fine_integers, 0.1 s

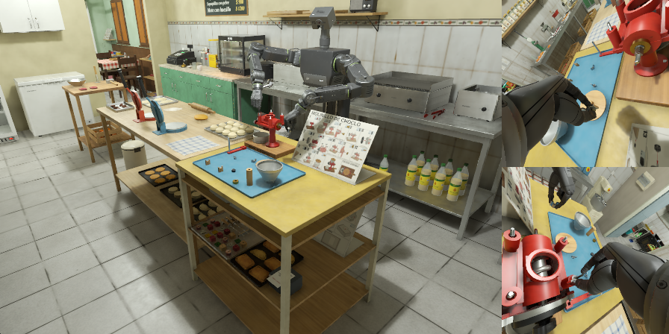R 569 -18 249, 0 0 -100, 68 73 0, 5, tips 12 27 104, 13 52 105, 5 36 63, -8 34 56, -18 33 50. L 570 243 191, -1 0 -100, -78 63 1, 3, tips 14 -28 105, 15 -49 106, 5 -38 52, -9 -36 47, -18 -35 43. Base. Camera 1752 1483 765, -54 -73 -42, -80 60 -3
56893,-1791,24850,-11446,-29215,36,465,1234,2704,10426,1287,5211,10517,546,3647,6251,-845,3408,5555,-1796,3267,5041,56991,24333,19112,13491,-28328,-58,266,1443,-2836,10487,1468,-4935,10574,514,-3789,5240,-871,-3612,4681,-1826,-3511,4270,0,0,0

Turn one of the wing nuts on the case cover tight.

56990,-1823,24780,-8477,-30277,-21,488,1221,2684,10429,1270,5255,10524,562,3647,6211,-851,3409,5563,-1774,3268,5049,57005,24321,19117,13494,-28330,-74,0,1572,-4348,9982,1562,-3349,9943,511,-3797,5240,-899,-3552,4734,-1792,-3510,4273,19,7,2
